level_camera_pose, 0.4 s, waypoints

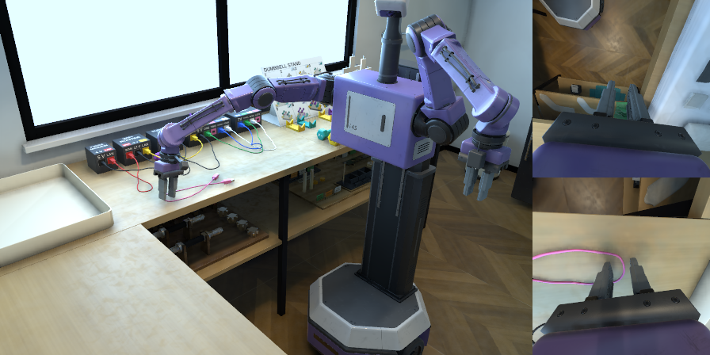R -341 778 1420, -12 98 -16, -59 -20 -78, 32. L 499 525 975, 0 100 0, 64 0 -77, 24. Base. Camera 801, 0 45 89, 100 0 0
R415695605488598484441480422032 L625631494500600500564500423024 B500500500

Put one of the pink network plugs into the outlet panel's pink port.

R416684606487598485438480424032
